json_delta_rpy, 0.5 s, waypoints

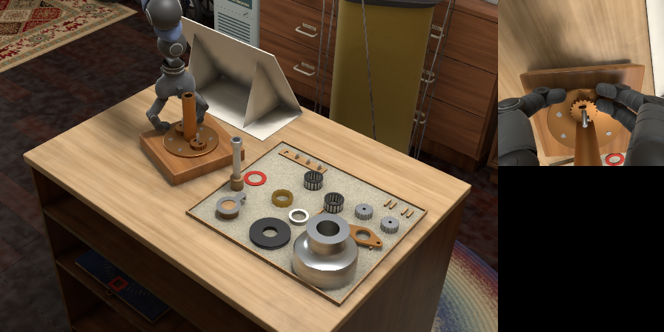R 582 -540 55, -1 0 -100, -59 80 0, 47, tips 0 -35 159, 15 33 160, -15 36 161. Base. Camera 2101 -10 1175, -77 -16 -62, -21 98 0

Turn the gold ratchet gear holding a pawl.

{"arm": {"position": {"x": 8.4, "y": 9.2, "z": 0.6}, "rotation": {"roll": 0.0, "pitch": 0.0, "yaw": -0.1}, "grip": 0.29, "thumb": {"thumb_x": 0.0, "thumb_y": 0.1, "thumb_z": 0.0}, "index": {"index_x": 0.0, "index_y": -0.1, "index_z": -0.2}, "middle": {"middle_x": 0.0, "middle_y": -5.1, "middle_z": -2.0}}, "base": {"forward": -0.1, "left": -0.1, "turn_left": 0.0}}
